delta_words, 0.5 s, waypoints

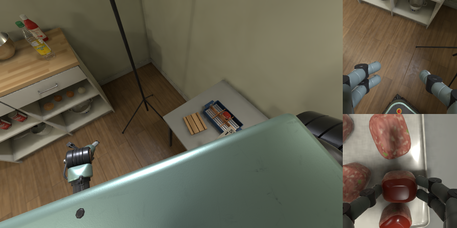R 662 830 179, 2 100 1, 85 -2 53, 51, tips 0 -35 145, 12 32 146, -12 33 146. L -429 708 149, -41 87 28, 57 0 82, 59, tips 0 39 145, 12 -37 147, -12 -38 147. Base. Camera 877, 0 89 46, 100 0 0

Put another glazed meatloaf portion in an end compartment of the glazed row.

R left 17 up 46 away 26 tipnear 1 cw 6 close 14t500503499i500497499m500496499 L right 1t500500500i500500500m500500500 B500500500
